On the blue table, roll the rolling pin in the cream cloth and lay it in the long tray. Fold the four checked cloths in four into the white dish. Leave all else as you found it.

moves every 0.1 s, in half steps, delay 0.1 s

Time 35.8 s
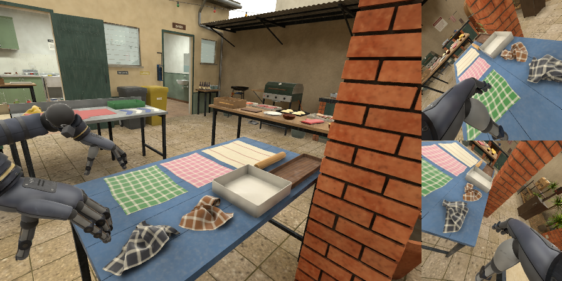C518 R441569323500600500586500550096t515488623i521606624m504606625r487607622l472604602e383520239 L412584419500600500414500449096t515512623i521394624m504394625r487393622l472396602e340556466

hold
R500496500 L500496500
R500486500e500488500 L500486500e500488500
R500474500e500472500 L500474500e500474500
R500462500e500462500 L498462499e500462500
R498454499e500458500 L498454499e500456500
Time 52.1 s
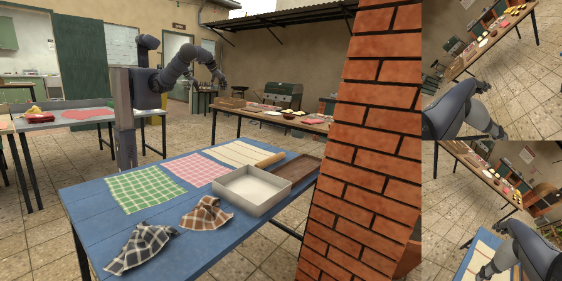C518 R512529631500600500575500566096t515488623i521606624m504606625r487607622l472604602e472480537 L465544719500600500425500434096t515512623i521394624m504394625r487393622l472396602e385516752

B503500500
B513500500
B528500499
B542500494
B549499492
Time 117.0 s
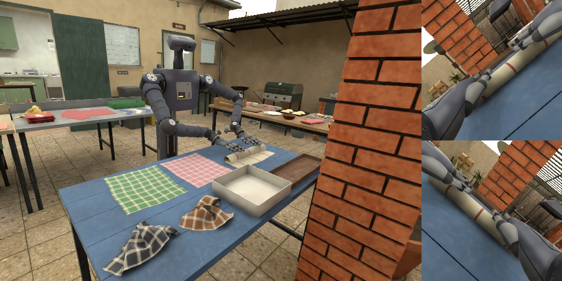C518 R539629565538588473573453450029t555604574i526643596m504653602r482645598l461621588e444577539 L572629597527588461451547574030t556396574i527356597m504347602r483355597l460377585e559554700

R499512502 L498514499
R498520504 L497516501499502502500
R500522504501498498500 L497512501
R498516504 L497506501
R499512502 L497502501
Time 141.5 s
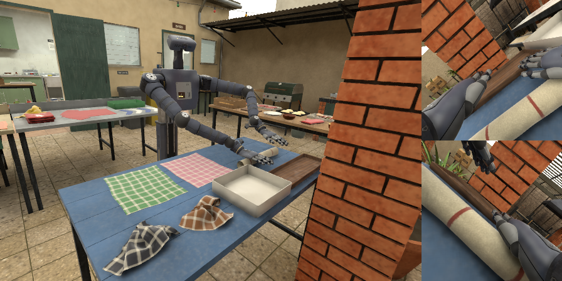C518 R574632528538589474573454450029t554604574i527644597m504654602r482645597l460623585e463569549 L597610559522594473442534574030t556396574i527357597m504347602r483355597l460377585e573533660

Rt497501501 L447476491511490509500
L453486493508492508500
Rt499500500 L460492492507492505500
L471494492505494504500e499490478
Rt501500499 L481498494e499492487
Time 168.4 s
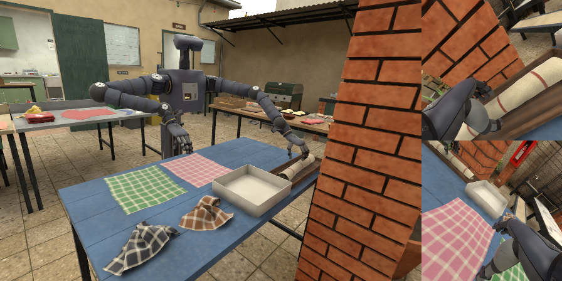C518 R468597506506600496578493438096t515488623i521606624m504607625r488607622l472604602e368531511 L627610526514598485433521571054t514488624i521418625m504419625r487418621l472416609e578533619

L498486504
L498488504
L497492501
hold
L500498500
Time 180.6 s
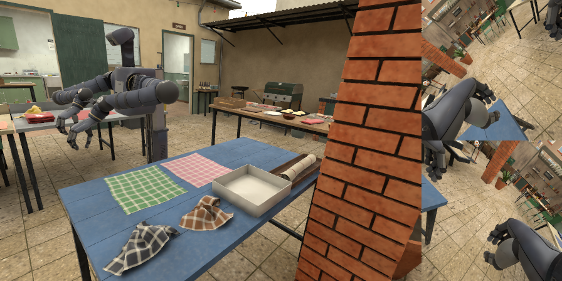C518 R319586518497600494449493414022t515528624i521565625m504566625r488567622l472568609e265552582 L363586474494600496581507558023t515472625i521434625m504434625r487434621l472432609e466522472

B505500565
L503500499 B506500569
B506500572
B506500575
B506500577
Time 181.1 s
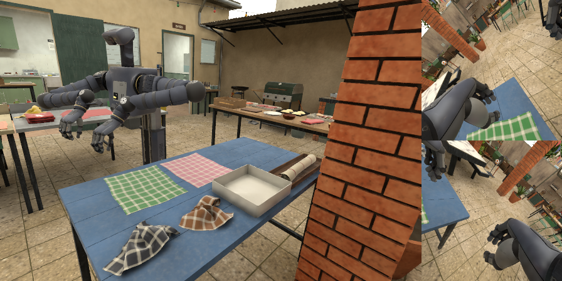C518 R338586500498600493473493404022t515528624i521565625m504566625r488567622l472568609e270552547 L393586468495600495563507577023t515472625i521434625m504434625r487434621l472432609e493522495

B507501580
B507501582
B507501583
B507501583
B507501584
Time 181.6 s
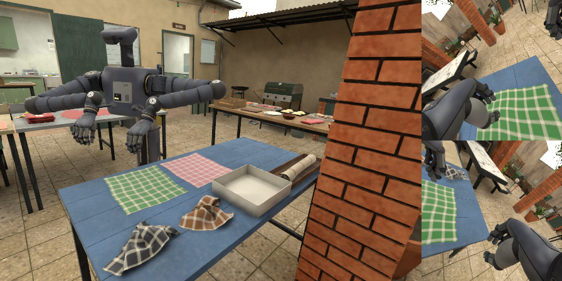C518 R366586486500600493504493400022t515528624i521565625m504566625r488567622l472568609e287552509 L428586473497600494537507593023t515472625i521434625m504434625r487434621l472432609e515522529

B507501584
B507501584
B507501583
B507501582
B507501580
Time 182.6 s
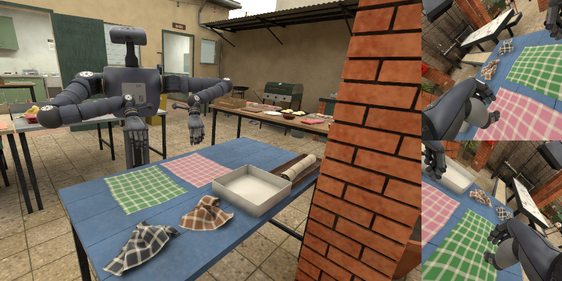C518 R428586486504600494561493421022t515528624i521565625m504566625r488567622l472568609e349552459 L485586511501600493476507597023t515472625i521434625m504434625r487434621l472432609e524522606

B505501562
B505501558
B504501553
B503501548
L498498499 B503501544
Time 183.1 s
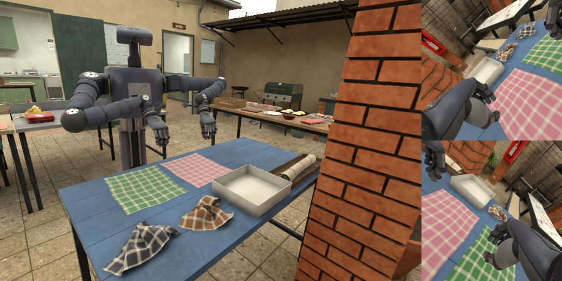C518 R450586496506600496578493438022t515528624i521565625m504566625r488567622l472568609e377552452 L500586535503600494453507588023t515472625i521434625m504434625r487434621l472432609e515522633

B503501539
L498500499 B503500533
B502500527
B502500522
R498500499 B501500517
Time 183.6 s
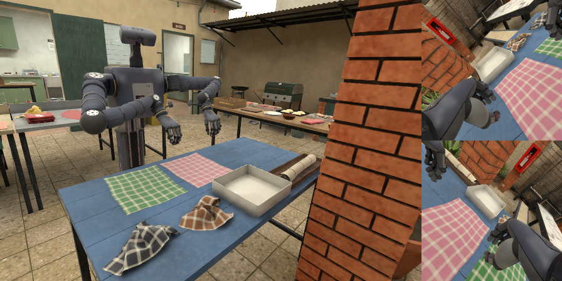C518 R459586503506600496585493448022t515528624i521565625m504566625r488567622l472568609e392552450 L504586547504600494444507582023t515472625i521434625m504434625r487434621l472432609e509522647

L499498497 B501500511
R498500499 B500500505
hold
hold
hold
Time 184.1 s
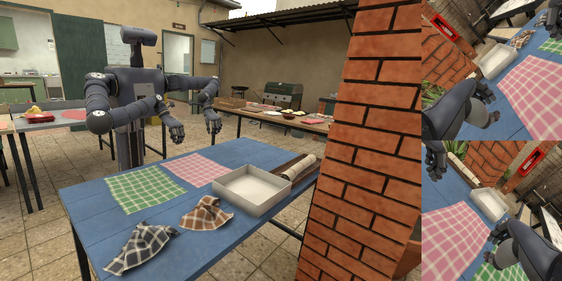C518 R461586505506600497586493450022t515528624i521565625m504566625r488567622l472568609e395552450 L505586549504600494441507581023t515472625i521434625m504434625r487434621l472432609e507521649

hold
hold
R500492500e500492500 L500492500e500492500
R500476500e500476500 L500476500e500476500
R500462500e500462500 L500462500e500462500
R498458499e500458500 L497458501e500458500
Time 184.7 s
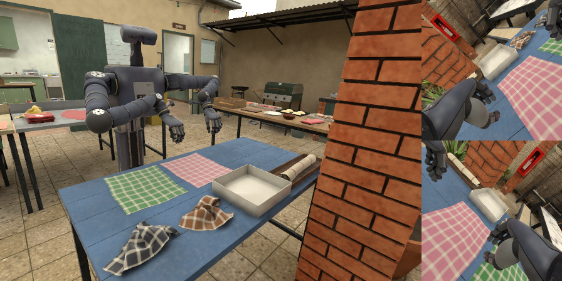C518 R461582505506600497586493450022t515528624i521565625m504566625r488567622l472568609e395547450 L505582549504600494441507581023t515472625i521434625m504434625r487434621l472432609e507517649

R498464499e500464500 L498464499e500462500
R500478500e500478500 L500480500e501476498
hold
hold
hold
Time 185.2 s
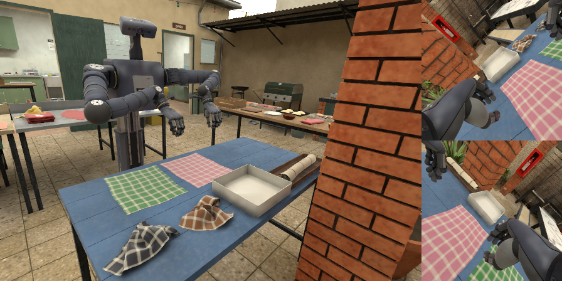C518 R461576505506600497586493450022t515528624i521565625m504566625r488567622l472568609e395542450 L505576549504600494441507581023t515472625i521434625m504434625r487434621l472432609e507511649

hold
hold
R497504503t500498500i500502500m500502500r500501500l500502500 L497502501t500502500i500499500m500499500r500498500l500498500
R492510508 L497508503
R485518515502502501500 Li500499500m500499500r500499500l500499500
R483522519502504501500
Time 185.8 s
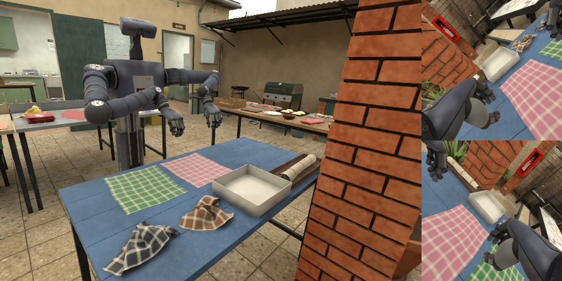C518 R460577506506600497586493450025t515527624i521567625m504567625r488567622l472570609e395544451 L505577550504600494441507581025t515473624i521433625m504433625r487432621l472430609e507512649

R488516512 L498500499
hold
hold
hold
R500504500499502502500 L500506500502500501500
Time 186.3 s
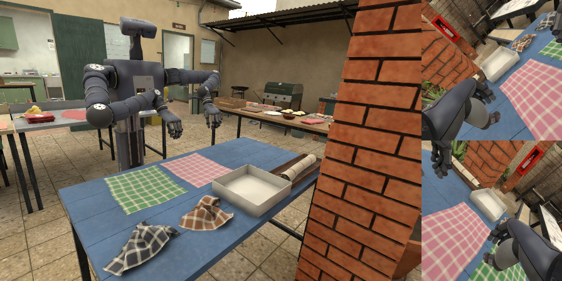C518 R458580508506600497585494448026t515526624i521567625m504568625r488568622l472570609e395545452 L504577549504600494441507581026t515473624i521433625m504433625r487432621l473430609e508512649

R499510502 L500512500
R498520504502504501500 L500524500501500503500
R496530505502506501500 L498536499501502503500e509510489
R493542506501506503500e498512506 L496548498504502502500e512514481
R492550508502508505500e497522512 L496556498504500502500
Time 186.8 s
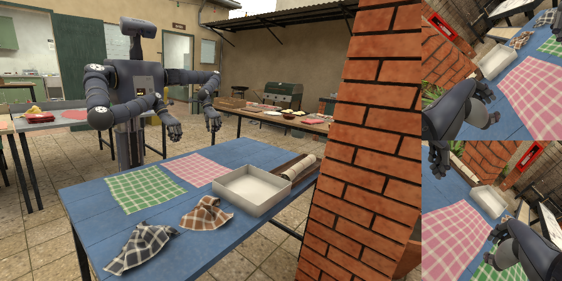C518 R457588509503600498583496444026t515526624i521567625m504568625r488568622l472570609e395548454 L504587550502600497442504581026t515474624i521433625m504433625r487432621l473430609e510513646

R492552509502510505500 L494558498503500503500
R489552511503510503500 L494558498505500504500
R488550512503508503500 L494556500e512524472
R488550512501508503500 L491552501504502502500
R486548513 L484550506
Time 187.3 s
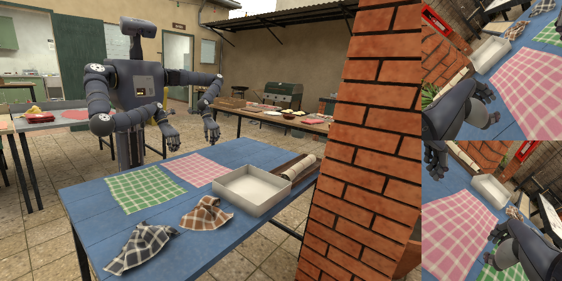C518 R454601512500600500578500438026t515526624i521567625m504568625r488568622l472570609e393557458 L502601549500600500442499582026t515474624i521433625m504433625r487432621l473430609e514518639

R484548517e492520509 L478550510500500500500
R481548518 L469548517
R481548520 L465546522
R480546522 L461544525
R480542522 L460542527
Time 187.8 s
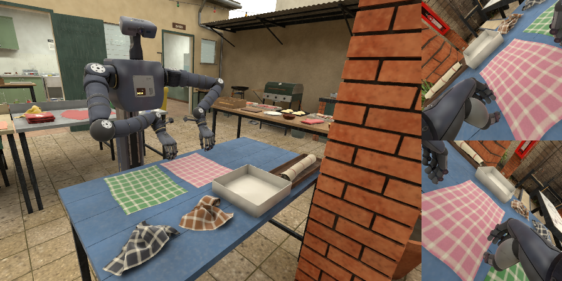C518 R449615518500600499578500437026t515526624i521567625m504568625r488568622l472570609e391564463 L494615554500600500442499582026t515474624i521433625m504433625r487432621l473430609e514526636

R478536521 L460538529e491532507
R478532521 L462532527
R481526518 L468524525
R487518514e501508507 L474518521
R491512511 L482512516
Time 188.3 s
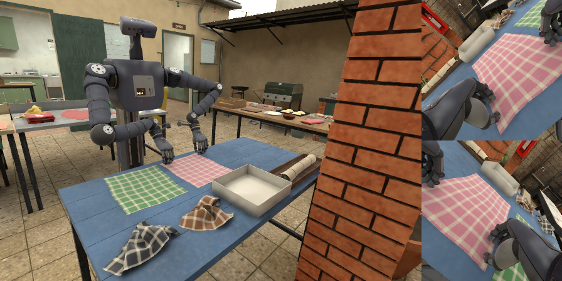C518 R444623523500600500578500438026t515526624i521567625m504568625r488568622l472570609e389569466 L484623561500600500442500582026t515474624i521433625m504433625r487432621l473430609e512532637

R496506505 L489508511
hold
R498500499
hold
hold
R500502500
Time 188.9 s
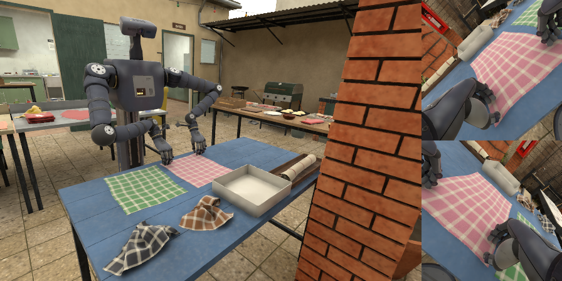C518 R444624523500600500578500437026t515526624i521567625m504568625r488568622l472570609e389570467 L483624563500600500442499582026t515474624i521433625m504433625r487432621l473430609e512533638

R500506500 L500504500
R500512500 L498508499
R500514500 L498508499
R500514500 L500506500
R498512499t500500501 L500502500
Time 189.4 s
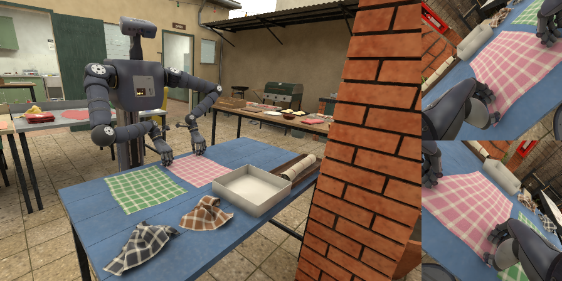C518 R444626524500600500578500437025t514526624i521567625m504567625r488568622l472570609e388570467 L483625563500600500442500582026t515473624i521433625m504433625r487432621l473430609e512534637

R498510499t501502500r500495500l500495500
R498508499t501506499i500497500m500499500
R500506500t501510498i500495499m500498500 L501504498
Rt501509498
R498504499t501504499m500498500r500499500l501499500
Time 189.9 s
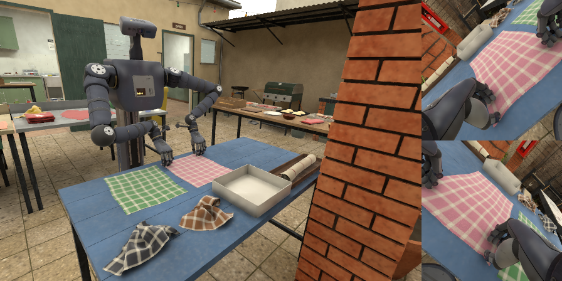C518 R444626524500600499578499438013t516536622i521563624m504565624r488562622l472565609e388570467 L483625563500600500442500582026t515474624i521433625m504433625r487432621l473430609e512534637

Rt500499500i499500500r500498500l501498500
Rt500497502i500501501
Rt500496502m500501501 Lt501500500i500499501m500499501
Rm500500501l500499500
Rt499500500i500499500m500499500r500498500l500498500 Lt501495500i500503501m500503501r500504500l500504500
Rt501513496i499492498m500495499 Li500505500m500505500l500505500
R500506500t503526489i499485495m500491497 Lt500495500i500507500m500505500r500505500l500505500
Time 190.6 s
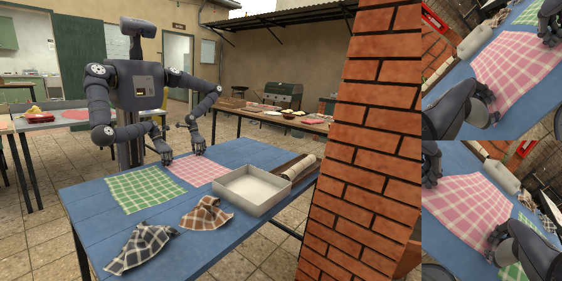C518 R444626524500600499578500438003t516541621i521559624m504561624r488559622l473561609e388570467 L483625562500600500442500582018t516470625i521437626m504437625r487436621l473434609e512534637

Rt504531484i499482493m500490497r500499500l500499500 Lt500495500i500507500m500506500r500505500l500505500
R498504499i500484493m500492497r500498500l500498500 Lt500495500i500507500m500505500r500505500l500505500
Rt504525486l500497500 Lt500495500i500507500m500506500r500505500l500505500
R500506500t504525486i499483493m500494498r500497500 Lt500495500i500508499m500506500r500505500l500505500
Ri497482493m501493498l500498500 Lt500495500i500508499m500506500r500505500l500505500
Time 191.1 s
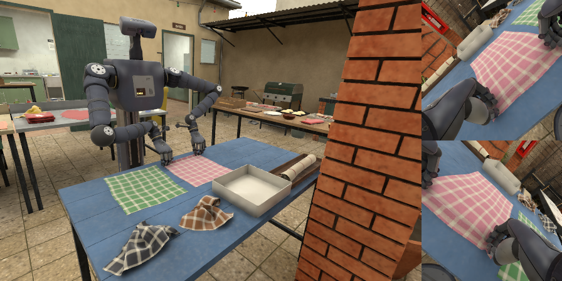C518 R444626524500600500578499438000t516546620i522558624m504557623r488556622l473558609e388570467 L483625562500600500442500582004t515464625i521446626m504446626r487444622l472442609e512534637

Rt504525486r500498500l500498500 Lt500494500i500508498m500506500r500505500l500505500
Ri499481492m501493497 Lt499493499i500503499m500506500r500505500l500505500
R497506497t506526486i501480492m500492497r500498500l500498500 Lt499495499i499504499m500501500r500506500l500506500
Lt501480493i498513495m501505497r500506500l500505500
Ri503479492 Lt503466484i497521491m501508495
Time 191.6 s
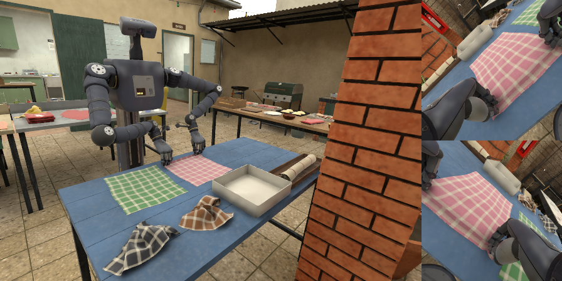C518 R444626524501600500578499438000t513546620i516559624m504556624r488554622l472556609e388571467 L483625562500600500442500582000t515461625i521447626m504450626r487452622l472450609e512534637

Rt507527485m501491496r500499500l500499500 Lt506458476i497527487m501512493
Ri503478491
Rt507528484r500499500l500499500 L501504503
R498506499501500503500m500491496
R498506499i494483492m500490496r500498500l500499500 L503506503t505460477
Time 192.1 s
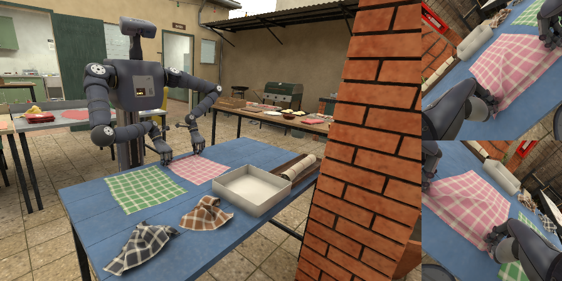C518 R444626524500600500578500438000t515548620i527553624m504556624r488553622l472554609e388570467 L483625562499600500442500582000t515460625i522447627m504450625r487453622l472451609e512534637

Rl500499500
hold
Rl500499500
hold
R498508499
hold
R498506499m501490496
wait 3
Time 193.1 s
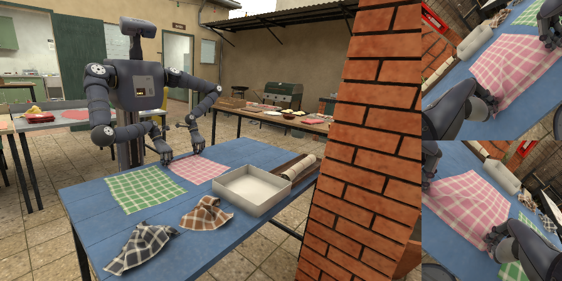C518 R444626524500600500578500438000t516547620i527553624m504556624r488551622l472553609e388570467 L483625562499600500442500582000t515460625i522447627m504450625r487453622l472451609e512534637

R499504497t504527484 L504502502
R502500496 L504498500
R506492492 L508492497
R509482489i492484493m500489495 L511486494
R513472486l500499500 L515478491
R516468483t504527484r500499500 L518472488501500498500
